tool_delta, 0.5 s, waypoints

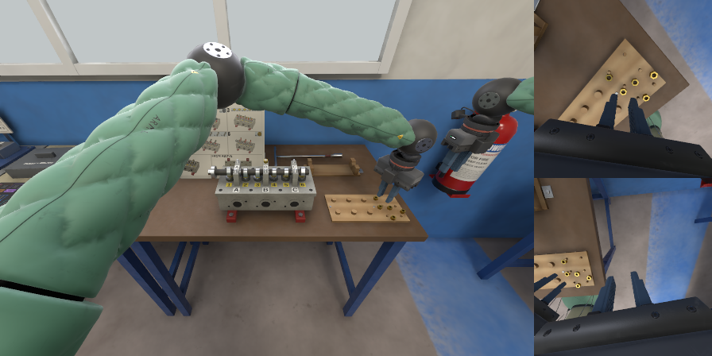R 555 379 506, 0 100 0, 99 0 14, 28. L 373 464 470, 0 100 0, 50 0 -87, 21. Base. Head 0 39. Camera 531, 0 64 77, 100 1 0

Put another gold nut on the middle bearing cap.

R500500500 L500500543500501508500 B500500500
